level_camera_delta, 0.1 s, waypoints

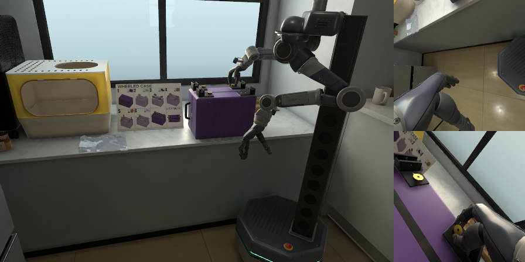R 245 429 1691, -2 100 1, -58 -2 82, 19, tips 15 31 124, 24 64 125, 6 65 125, -10 42 56, -22 42 51. L 283 579 1050, 25 86 -44, 80 -44 -41, 96, tips 15 12 123, 21 -106 124, 4 -106 125, -13 -107 122, -28 -104 102. Base. Camera 1392, 1 41 91, 100 -3 0

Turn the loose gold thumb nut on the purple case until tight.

R501500500500517499485t504518494i499490497m500489496r500501499l501499501 L500500500500500500500 B500500500
